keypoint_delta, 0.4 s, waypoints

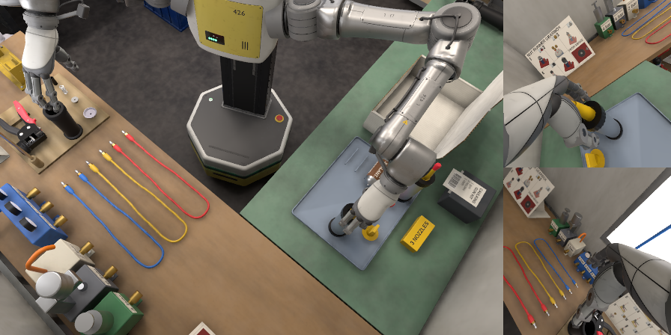R -440 699 525, 0 100 0, -29 0 -96, 104, tips 9 -10 133, 25 112 135, 7 113 135, -11 113 131. L 310 894 263, 1 100 2, 64 -2 76, 69, tips 12 -8 134, 26 -93 135, 6 -94 135, -11 -44 71. Base. Camera 1057, 3 91 41, 100 -3 0

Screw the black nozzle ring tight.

R500500500500500500500500500 L498500503442501521555498470t500500500i500500500m500499501r500500500 B500500500
